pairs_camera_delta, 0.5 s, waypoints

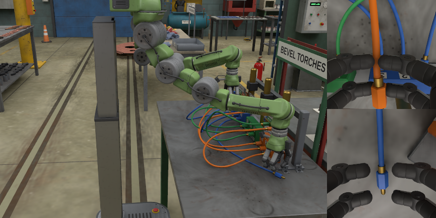R 459 242 1353, 2 95 32, 79 -21 58, 23, tips 19 -19 130, 18 19 130, -18 19 131, -18 -19 131. L 361 -44 1773, 3 93 36, -9 -36 93, 3, tips 19 3 128, 18 -15 129, -18 -15 130, -18 11 128. Base. Camera 738, 1 -93 -36

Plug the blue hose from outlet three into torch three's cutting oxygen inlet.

R: position x=+1 y=+0 z=+2 rotation rx=+0.0 ry=+0.0 rz=-0.1 index index_x=+0 index_y=+1 index_z=+0 middle middle_x=+0 middle_y=+0 middle_z=+0 ring ring_x=+0 ring_y=-1 ring_z=+0 | L: position x=+1 y=+0 z=+1 rotation rx=-0.1 ry=+0.0 rz=+0.1 grip=-3 thumb thumb_x=+0 thumb_y=-13 thumb_z=-9 index index_x=+0 index_y=+20 index_z=-13 middle middle_x=+0 middle_y=+25 middle_z=-16 ring ring_x=+0 ring_y=-20 ring_z=-13
